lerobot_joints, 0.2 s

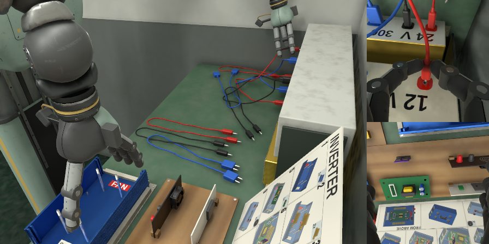R joints 123 50 -124 117 -74 15 62, 474 -281 215, 0 0 -100, 0 100 0, 126, tips 0 -75 145, 23 74 147, 0 74 147, -23 74 147. L joints 86 61 -89 52 -66 7 -9, 653 591 153, 37 -7 -93, 2 100 -6, 7, tips 0 11 144, 23 -80 144, 0 -13 146, -23 -87 142. Torso joints 778. Base. Camera 759 -523 567, -38 73 -57, 91 42 -7
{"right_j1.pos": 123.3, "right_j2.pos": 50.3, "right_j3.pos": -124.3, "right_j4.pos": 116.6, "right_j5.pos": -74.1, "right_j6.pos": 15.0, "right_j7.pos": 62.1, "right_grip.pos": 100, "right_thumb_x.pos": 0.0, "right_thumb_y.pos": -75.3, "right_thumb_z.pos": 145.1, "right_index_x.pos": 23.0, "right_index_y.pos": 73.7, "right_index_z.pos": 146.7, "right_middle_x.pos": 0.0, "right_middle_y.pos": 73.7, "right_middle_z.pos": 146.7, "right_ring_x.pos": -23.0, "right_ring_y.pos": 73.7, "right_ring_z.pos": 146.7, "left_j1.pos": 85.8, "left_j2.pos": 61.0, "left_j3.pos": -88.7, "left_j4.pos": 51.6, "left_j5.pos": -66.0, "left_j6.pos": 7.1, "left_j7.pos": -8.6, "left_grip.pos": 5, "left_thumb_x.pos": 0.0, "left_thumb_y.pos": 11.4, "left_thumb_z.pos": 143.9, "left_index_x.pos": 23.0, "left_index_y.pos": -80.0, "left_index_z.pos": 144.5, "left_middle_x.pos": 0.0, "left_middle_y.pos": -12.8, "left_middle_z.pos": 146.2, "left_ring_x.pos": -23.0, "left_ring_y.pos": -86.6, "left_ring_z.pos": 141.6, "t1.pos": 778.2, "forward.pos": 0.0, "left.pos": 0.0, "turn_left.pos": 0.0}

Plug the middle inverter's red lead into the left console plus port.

{"right_j1.pos": 123.2, "right_j2.pos": 50.1, "right_j3.pos": -124.3, "right_j4.pos": 116.2, "right_j5.pos": -74.0, "right_j6.pos": 15.1, "right_j7.pos": 62.0, "right_grip.pos": 100, "right_thumb_x.pos": 0.0, "right_thumb_y.pos": -75.3, "right_thumb_z.pos": 145.1, "right_index_x.pos": 23.0, "right_index_y.pos": 73.6, "right_index_z.pos": 146.8, "right_middle_x.pos": 0.0, "right_middle_y.pos": 73.6, "right_middle_z.pos": 146.8, "right_ring_x.pos": -23.0, "right_ring_y.pos": 73.6, "right_ring_z.pos": 146.8, "left_j1.pos": 86.0, "left_j2.pos": 59.4, "left_j3.pos": -89.1, "left_j4.pos": 49.1, "left_j5.pos": -65.8, "left_j6.pos": 7.6, "left_j7.pos": -9.5, "left_grip.pos": 0, "left_thumb_x.pos": 0.0, "left_thumb_y.pos": -20.6, "left_thumb_z.pos": 123.1, "left_index_x.pos": 23.0, "left_index_y.pos": -79.7, "left_index_z.pos": 144.7, "left_middle_x.pos": 0.0, "left_middle_y.pos": 34.1, "left_middle_z.pos": 109.6, "left_ring_x.pos": -23.0, "left_ring_y.pos": -89.6, "left_ring_z.pos": 139.2, "t1.pos": 778.2, "forward.pos": -0.1, "left.pos": 0.0, "turn_left.pos": 0.0}
